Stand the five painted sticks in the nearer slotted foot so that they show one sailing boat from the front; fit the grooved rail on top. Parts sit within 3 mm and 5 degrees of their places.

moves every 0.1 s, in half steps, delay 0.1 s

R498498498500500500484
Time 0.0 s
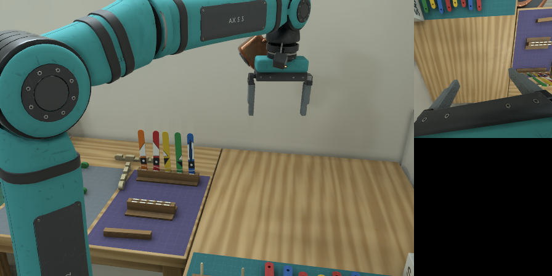C524 R539578470500600500400500499110

R487500505500510500500
R473504513500524500473
R449510527500540498500
R424516543502554498484
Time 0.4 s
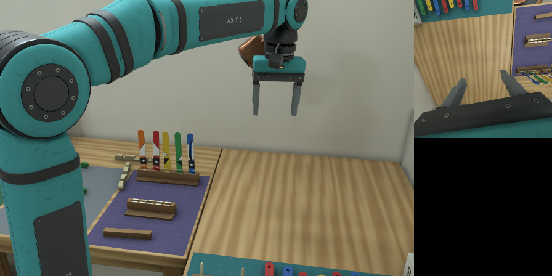C524 R537579471500600500400500506077

R404522555502566498500
R390524562502574498483
R383526565502580498500
R381526567502584498484
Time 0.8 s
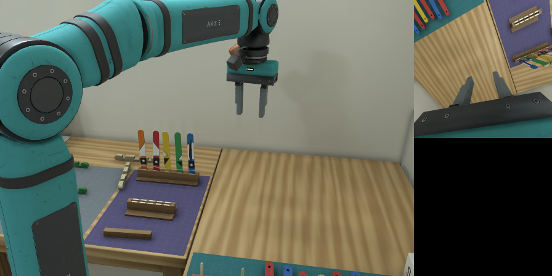C524 R522583480501600500409501540044

R379526569502588498500
R379528569502590500500
R379528569504592498500
R379528569504590498500
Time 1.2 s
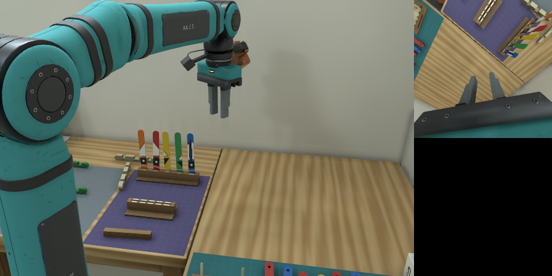C524 R504587491502600500438502578028

R379528567502588498500
R379528569502584500500
R383532567502578500500
R390538562502570500500
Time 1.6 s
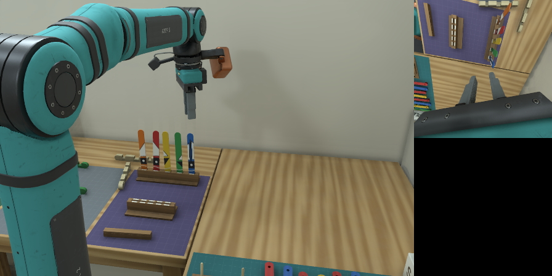C524 R485592502504600499481501598028

R407550551502558500500
R426562541502544500500
R449572527502530500500
R470578515
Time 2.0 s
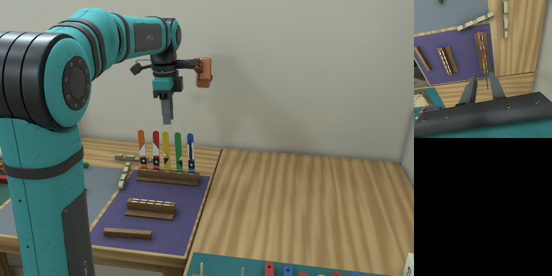C524 R471600511504600499512500599028

R487574505
R496566502
R498546498
R498526498
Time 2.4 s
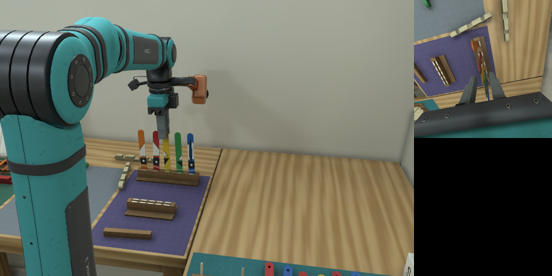C524 R468612512504600499517500599028

hold
R500502498
hold
hold
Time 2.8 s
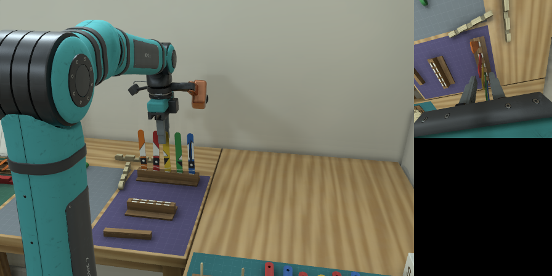C524 R468615512504600499517500599028

hold
hold
hold
R498496496
R498494496
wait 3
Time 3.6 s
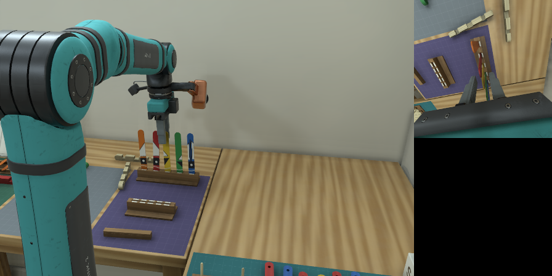C524 R468614512504600499517500599028

R500498498500500500472
hold
hold
hold
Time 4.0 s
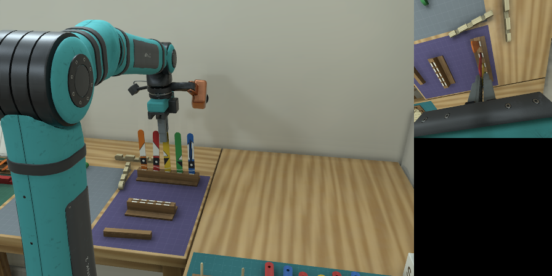C524 R468614512504600499517500599001

hold
R498488498
R498470498
R499450494
R499432488
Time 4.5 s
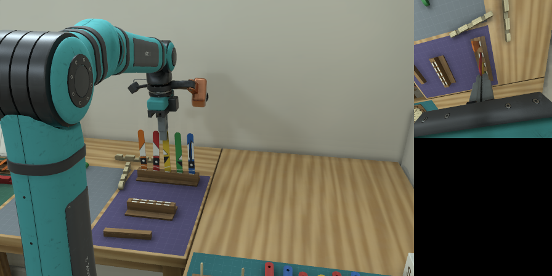C524 R468612512504600499517500599001

R502436462
R507452428500500502500
R512474397
R516490379500500504500
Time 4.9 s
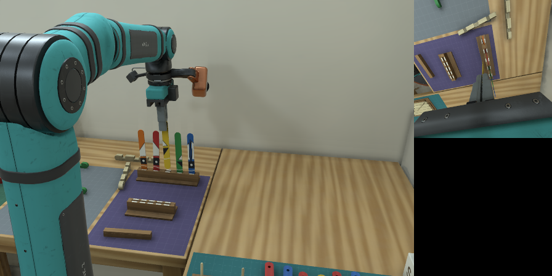C524 R469603505503600499517500599001

R516500371500500504500
R516506371500500504500
R514510377
R509514384500500502500
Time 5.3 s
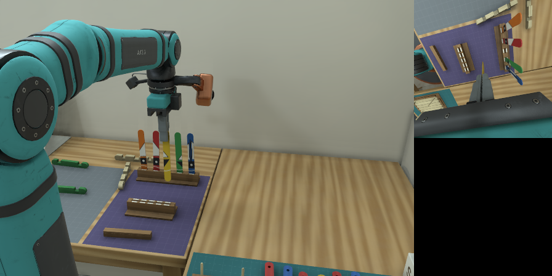C524 R471603486501600500517500599001

R505514402500500502500
R503514422
R501510448500500502500
R501504470
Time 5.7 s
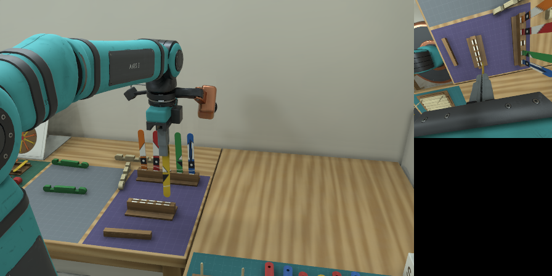C524 R472606471500600500517500599001

hold
hold
hold
hold
R502508496
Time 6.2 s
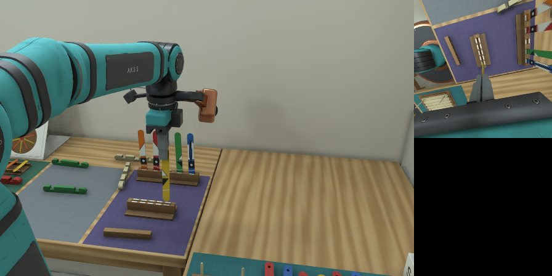C524 R472606468499600500517500599001

R502518496500500498500
R504528496
R504532496
R502534496
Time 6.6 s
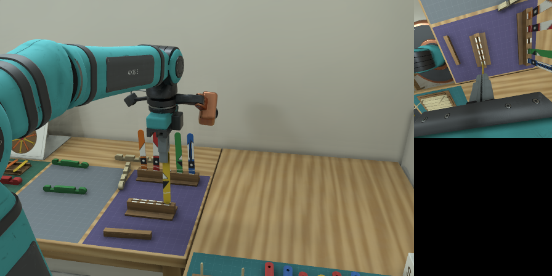C524 R473609468500600500517500599001

R502532496
R500522498
hold
hold
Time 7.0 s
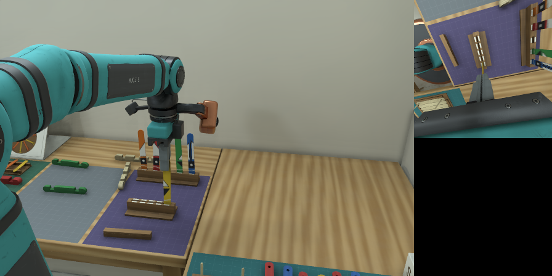C524 R473614468500600500517500599001

hold
R500500498500500500527
hold
hold
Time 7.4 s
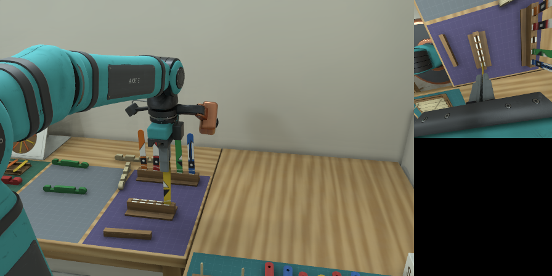C524 R473614468500600500517500599014

hold
R500488498
R500470498
R498448504
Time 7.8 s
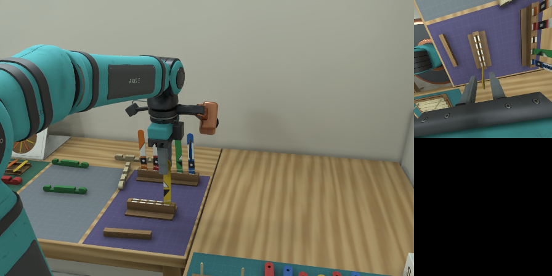C524 R473614468500600500517500599028

R494428518
R488428543
R479444576
R472466606500500502500
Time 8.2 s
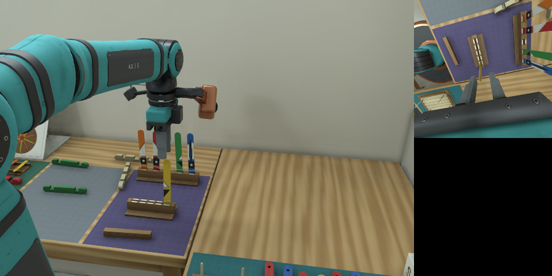C524 R472604472500600500517500599028

R466484625
R463494633502500504500
R461498635
R463504629
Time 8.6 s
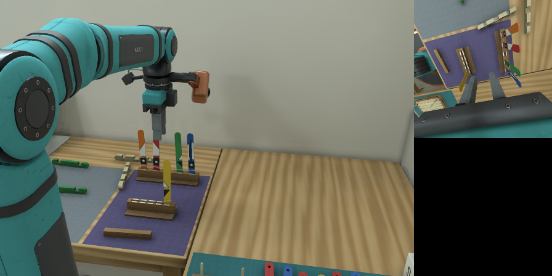C524 R467601491499600500517500599028

R466514623502500504500
R473532598
R482552567
R489562535
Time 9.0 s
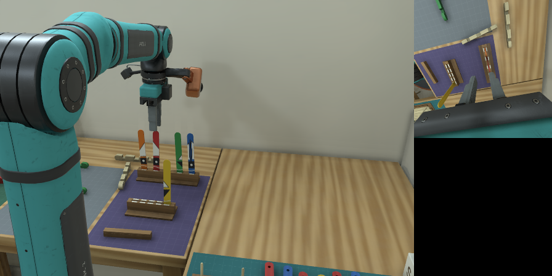C524 R462604510497600500517501599028

R495562514
R498548504
R498530500
hold
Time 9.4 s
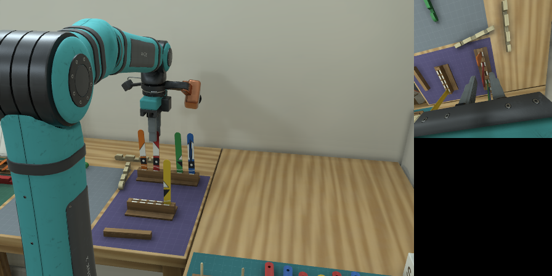C524 R461614513497600500517500599028

hold
hold
hold
R500498498500500500472
hold
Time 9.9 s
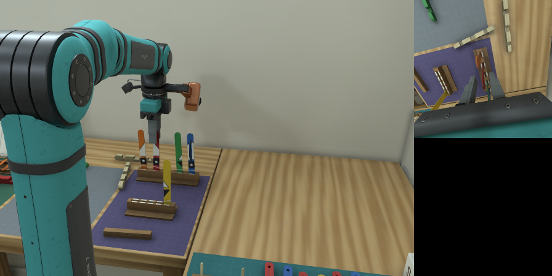C524 R461615513497600500517500599028

hold
hold
R500494498
R500480498
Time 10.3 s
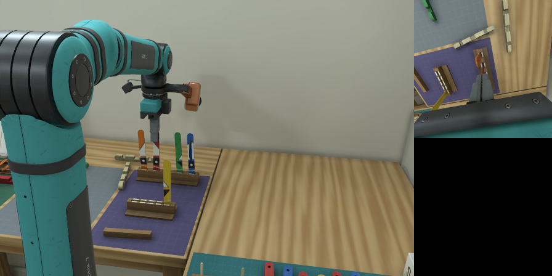C524 R461615513497600500517500599001

R500462496
R503442490
R504432478
R509442447
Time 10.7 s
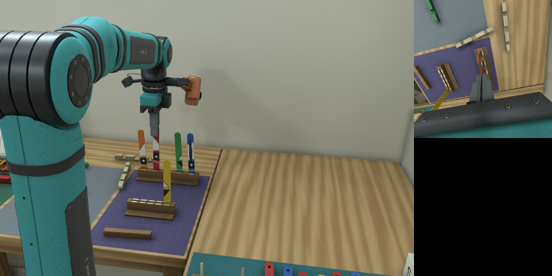C524 R462609513497600501517500599001

R514460415
R519482387500500498500
R520496373
R521504369
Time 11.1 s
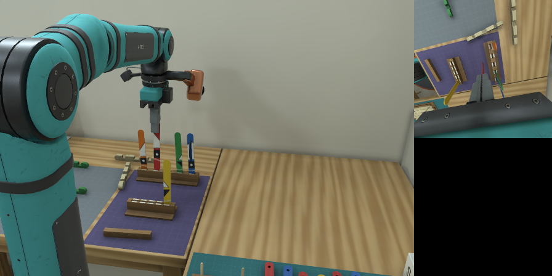C524 R464603500497600501517500599001

R518506371498500498500
R516510379
R511514391498500496500
R507514410
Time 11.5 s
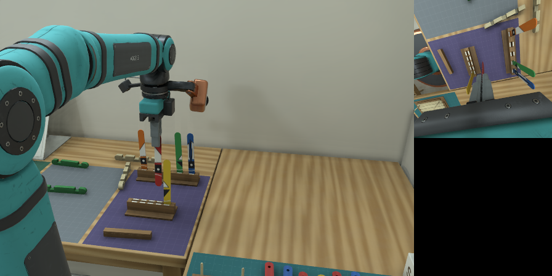C524 R467605480498600501517500599001

R503512430
R502508456
R500504476
hold
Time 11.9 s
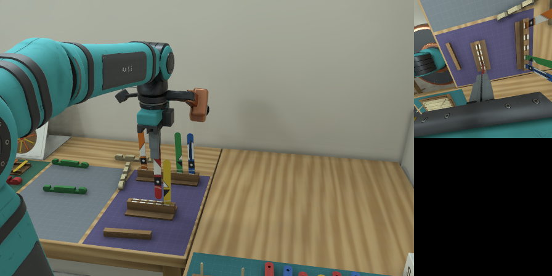C524 R467607470499600500517500599001

hold
hold
R502508498
R504518496
R506528497
